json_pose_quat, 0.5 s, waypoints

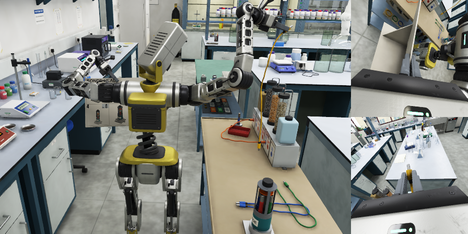R 26 -607 753, 20 -92 -33, -98 -22 0, 15. L 416 259 377, -25 -70 -67, -86 -15 48, 3. Base. Camera -1364 -178 886, 92 3 -38, 4 -100 2
{"right": {"position": [0.026, -0.607, 0.753], "rotation": [0.363, 0.638, -0.510, 0.449], "gripper": 0.015}, "left": {"position": [0.416, 0.259, 0.377], "rotation": [0.394, 0.750, -0.521, 0.103], "gripper": 0.003}, "base": [0.000, 0.000, 0.000]}

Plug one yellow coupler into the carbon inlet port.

{"right": {"position": [0.024, -0.607, 0.753], "rotation": [0.362, 0.638, -0.510, 0.449], "gripper": 0.000}, "left": {"position": [0.415, 0.259, 0.378], "rotation": [0.396, 0.750, -0.520, 0.103], "gripper": 0.000}, "base": [0.044, 0.000, -0.003]}
